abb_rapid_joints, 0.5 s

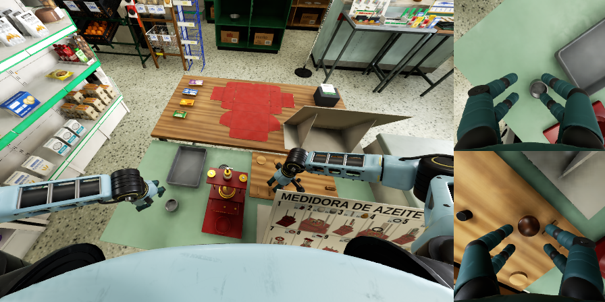R joints 64 56 -107 105 -117 58 118, 377 -248 53, 0 0 -100, -50 87 1, 49, tips 18 -33 131, 19 32 131, -19 32 131, -19 -32 131. L joints 71 77 -114 135 -138 70 26, 308 293 130, 15 15 -98, 71 -71 0, 36, tips 19 26 131, 19 -26 131, -19 -26 131, -19 26 131. Torso joints 802. Base. Camera 123 -1 729, 55 -1 -84, -2 -100 0
T_ROB_R: MoveAbsJ [63.9,56.5,-106.7,104.7,-117.1,58.0,118.3], vmax, fine, tool0;
T_ROB_R: g_MoveTo 48.6;
T_ROB_R: Set_thumb [18.5,-32.5,131.0];
T_ROB_R: Set_index [18.6,32.2,130.7];
T_ROB_R: Set_middle [-18.6,32.1,131.1];
T_ROB_R: Set_ring [-18.6,-32.1,130.9];
T_ROB_L: MoveAbsJ [70.7,77.3,-113.8,135.0,-137.7,69.7,26.4], vmax, fine, tool0;
T_ROB_L: g_MoveTo 35.5;
T_ROB_L: Set_thumb [18.6,25.9,131.2];
T_ROB_L: Set_index [18.6,-25.8,130.8];
T_ROB_L: Set_middle [-18.6,-25.8,131.2];
T_ROB_L: Set_ring [-18.6,25.8,130.6];
Set_torso [801.6];
Set_base [0.0,0.0,0.0];

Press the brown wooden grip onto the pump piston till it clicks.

T_ROB_R: MoveAbsJ [62.7,55.6,-106.9,103.0,-117.9,56.6,118.3], vmax, fine, tool0;
T_ROB_R: g_MoveTo 44.4;
T_ROB_R: Set_thumb [18.5,-26.6,131.0];
T_ROB_R: Set_index [18.6,26.4,130.7];
T_ROB_R: Set_middle [-18.6,26.3,131.1];
T_ROB_R: Set_ring [-18.6,-26.3,130.9];
T_ROB_L: g_MoveTo 35.6;
T_ROB_L: Set_thumb [18.6,25.6,131.4];
T_ROB_L: Set_index [18.6,-24.9,130.8];
T_ROB_L: Set_middle [-18.6,-25.8,131.3];
T_ROB_L: Set_ring [-18.6,25.9,130.6];
Set_base [-0.1,-0.2,0.0];
